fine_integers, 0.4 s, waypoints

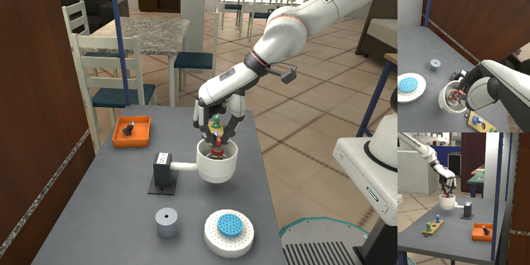R 593 9 167, -2 1 -100, 100 -7 -2, 8, tips 22 51 176, 33 81 178, 9 79 178, -14 61 79, -31 59 72. Base. Camera 700 584 563, -8 -83 -55, -100 8 3
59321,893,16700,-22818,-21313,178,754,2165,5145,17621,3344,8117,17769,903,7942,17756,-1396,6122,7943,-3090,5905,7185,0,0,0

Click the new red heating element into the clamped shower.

59321,893,15300,-22813,-21296,74,0,2250,6325,17266,3239,7533,17581,808,7358,17551,-1416,6160,7915,-3006,5859,7263,-4,-17,1
